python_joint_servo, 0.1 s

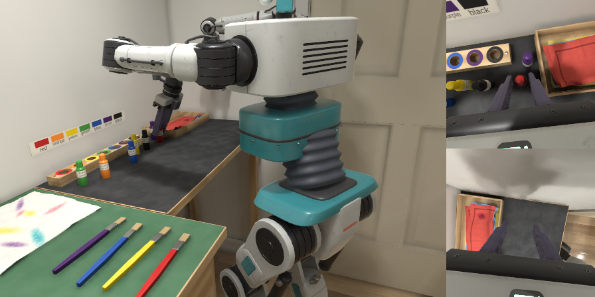R joints 111 12 -114 56 -74 86 -81, 619 -154 176, 13 -16 -98, -86 -50 -4, 60. L joints 95 24 -107 89 69 -78 100, 586 159 48, 38 22 -90, 51 -86 0, 39. Torso joints 310. Base. Camera -541 647 397, 77 -54 -34, -59 -80 -5
right.servo_j([1.942, 0.210, -1.993, 0.978, -1.288, 1.503, -1.406])
right.gripper.move(0.060)
left.servo_j([1.660, 0.426, -1.867, 1.552, 1.197, -1.370, 1.743])
left.gripper.move(0.039)
torso.move(0.310)
base.move(0.000, 0.000, 0.000)

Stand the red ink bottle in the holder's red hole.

left.gripper.move(0.036)
